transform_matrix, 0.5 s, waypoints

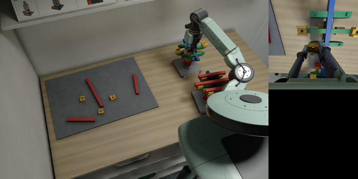R 758 -194 231, 1 0 -100, 3 -100 0, 29. Base. Camera -94 456 1250, 55 -20 -81, -32 -95 1
matrix: 1.000 0.027 0.007 0.758 0.027 -1.000 0.004 -0.194 0.007 -0.004 -1.000 0.231; gripper: 0.029
base: 0.000 0.000 0.000

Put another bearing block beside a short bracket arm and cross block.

matrix: 1.000 0.024 0.007 0.758 0.023 -1.000 0.002 -0.197 0.007 -0.002 -1.000 0.218; gripper: 0.001
